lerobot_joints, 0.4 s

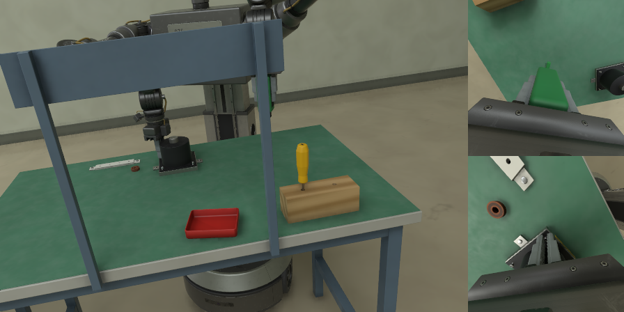R joints 91 9 -114 127 -70 -13 115, 350 -98 32, 0 0 -100, -100 0 0, 8. L joints 135 48 -122 134 -72 23 -9, 396 317 254, 0 0 -100, 0 -100 0, 42. Torso joints 772. Base. Camera 1487 617 575, -85 -33 -41, -31 94 -10
{"right_j1.pos": 91.0, "right_j2.pos": 9.1, "right_j3.pos": -114.4, "right_j4.pos": 126.9, "right_j5.pos": -69.7, "right_j6.pos": -13.4, "right_j7.pos": 115.0, "right_grip.pos": 7, "left_j1.pos": 134.5, "left_j2.pos": 47.7, "left_j3.pos": -122.2, "left_j4.pos": 133.5, "left_j5.pos": -72.0, "left_j6.pos": 22.6, "left_j7.pos": -8.9, "left_grip.pos": 38, "t1.pos": 772.3, "forward.pos": 0.0, "left.pos": 0.0, "turn_left.pos": 0.0}

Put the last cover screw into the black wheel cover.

{"right_j1.pos": 92.6, "right_j2.pos": 9.4, "right_j3.pos": -113.3, "right_j4.pos": 128.5, "right_j5.pos": -70.1, "right_j6.pos": -11.9, "right_j7.pos": 116.3, "right_grip.pos": 21, "left_j1.pos": 132.3, "left_j2.pos": 39.8, "left_j3.pos": -117.5, "left_j4.pos": 132.8, "left_j5.pos": -69.1, "left_j6.pos": 24.1, "left_j7.pos": -19.2, "left_grip.pos": 27, "t1.pos": 772.5, "forward.pos": 0.1, "left.pos": 0.0, "turn_left.pos": 0.0}
